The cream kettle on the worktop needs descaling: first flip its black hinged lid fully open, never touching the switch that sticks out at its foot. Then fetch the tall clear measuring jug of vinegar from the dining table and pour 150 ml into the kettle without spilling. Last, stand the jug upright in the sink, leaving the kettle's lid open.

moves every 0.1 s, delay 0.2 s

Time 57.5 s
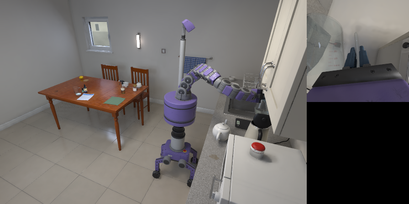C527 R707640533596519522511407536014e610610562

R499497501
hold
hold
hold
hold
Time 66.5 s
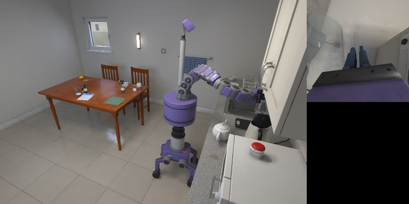C527 R707640532596517523509406533014e610611562

hold
hold
hold
hold
hold
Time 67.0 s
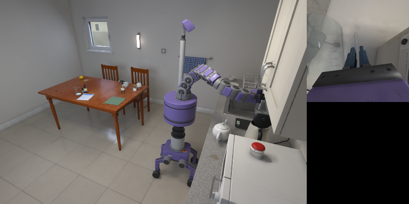C527 R707640532596517523509406533014e610611562

hold
hold
hold
hold
hold
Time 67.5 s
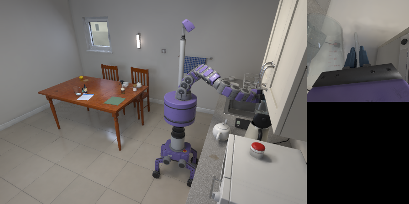C527 R707640532596517523509406533014e610611562

hold
hold
hold
hold
hold
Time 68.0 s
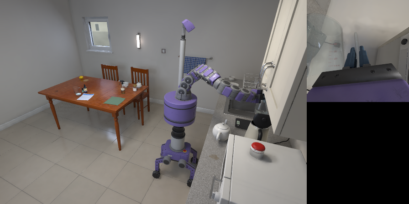C527 R707640532596517523509406533014e610611562

hold
hold
hold
hold
hold
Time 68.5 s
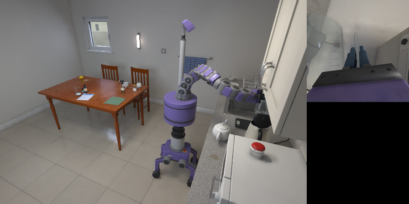C527 R707640532596517523509406533014e610611562

hold
hold
hold
hold
R503501510494499503500
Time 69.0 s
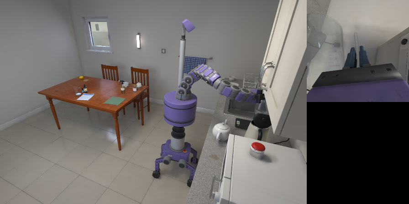C527 R707640532596517523509406533014e610611562

R507505518488498506500
R508507523485498507500
R509507523485499508500
R509508522485499508500
R510509524485499508500
